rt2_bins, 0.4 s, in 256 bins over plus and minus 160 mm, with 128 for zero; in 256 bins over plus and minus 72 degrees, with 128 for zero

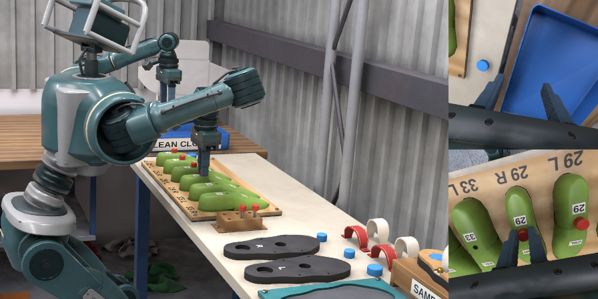R 333 -81 68, 1 0 -100, 9 100 0, 17. L 400 390 170, 1 0 -100, 0 100 0, 60. Base. Camera -489 -1890 633, 43 87 -24, 90 -43 5

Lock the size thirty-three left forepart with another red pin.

0 128 128 130 128 128 128 182 128 128 128 128 128 128 116 128 128 128
